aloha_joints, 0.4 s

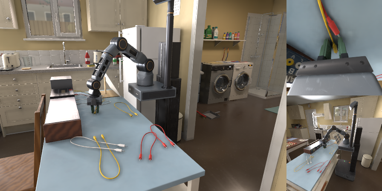R joints -22 51 95 0 34 -52, 511 178 14, 0 0 -100, -96 28 0, 22. Torso joints 527. Base. Camera 658 1391 472, -37 -89 -28, -92 38 1
[-0.377, 0.891, 1.656, -0.005, 0.592, -0.910, 0.24, 0.527, 0.000, 0.000, 0.000]

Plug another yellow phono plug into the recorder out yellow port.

[-0.377, 0.899, 1.652, -0.004, 0.589, -0.911, 0.00, 0.527, 0.000, 0.000, 0.000]
